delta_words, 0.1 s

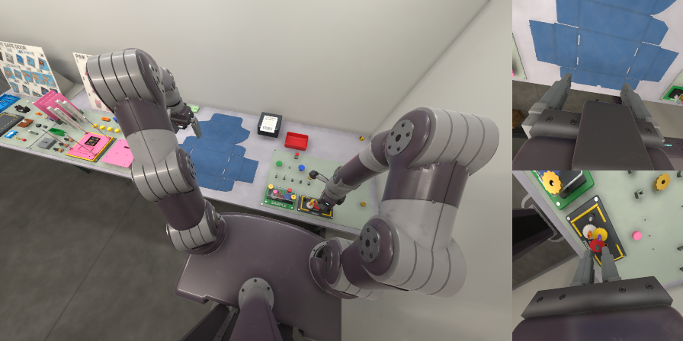R 270 675 233, -1 100 -1, 56 1 83, 18. L -288 540 495, 0 100 0, 97 0 -24, 94. Base. Camera 753, 0 87 50, 100 0 0

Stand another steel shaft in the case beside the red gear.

R left 17 up 3 away 20 ccw 6 L right 0 tipaway 0 B500500500
